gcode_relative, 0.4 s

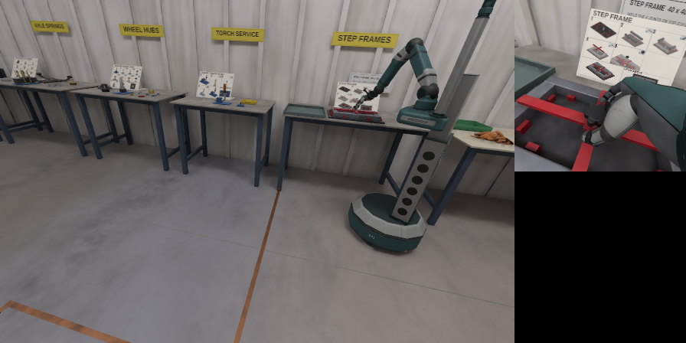R 574 -233 950, 46 24 -86, 47 -88 0, 46, tips 14 5 124, 15 89 125, 6 44 73. Base. Camera -209 1831 1313, 61 -63 -48, -70 -71 5

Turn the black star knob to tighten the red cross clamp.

G91 G1 X1.3 Y2.0 Z0.5 A-5.4 B9.8 C11.1 S45.4
